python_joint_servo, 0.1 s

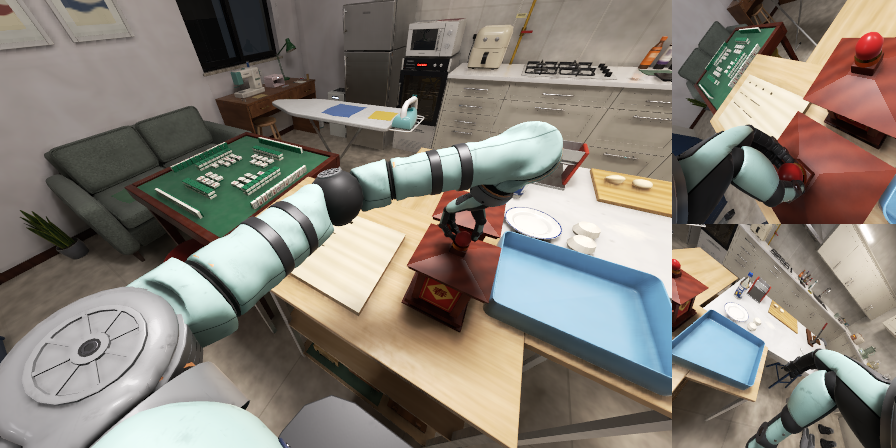R joints 93 103 -48 131 -129 120 -146, 378 -323 427, -1 0 -100, 92 -40 -1, 81, tips 13 -10 103, 18 89 104, 3 90 105. L joints 90 20 -56 66 131 -153 -159, 545 11 244, -7 -35 -94, -19 -92 35, 22, tips 13 -21 104, 18 -54 105, 3 -57 105. Torso joints 259. Base. Head 33 38. Camera 122 45 611, 59 43 -68, 54 -84 -6
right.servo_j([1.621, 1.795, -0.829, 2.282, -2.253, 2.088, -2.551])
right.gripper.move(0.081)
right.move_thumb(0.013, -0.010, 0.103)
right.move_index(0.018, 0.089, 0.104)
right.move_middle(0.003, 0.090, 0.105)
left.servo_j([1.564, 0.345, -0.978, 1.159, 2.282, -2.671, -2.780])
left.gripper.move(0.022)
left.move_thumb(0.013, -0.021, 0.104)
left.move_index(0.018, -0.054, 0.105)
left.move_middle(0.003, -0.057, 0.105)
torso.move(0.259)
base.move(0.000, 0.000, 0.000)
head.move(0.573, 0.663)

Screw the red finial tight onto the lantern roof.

right.servo_j([1.621, 1.793, -0.830, 2.282, -2.255, 2.089, -2.551])
left.servo_j([1.561, 0.345, -0.978, 1.160, 2.278, -2.669, -2.777])
left.gripper.move(0.007)
left.move_thumb(0.012, -0.026, 0.103)
left.move_index(0.018, -0.052, 0.104)
left.move_middle(0.003, -0.055, 0.104)
head.move(0.571, 0.661)
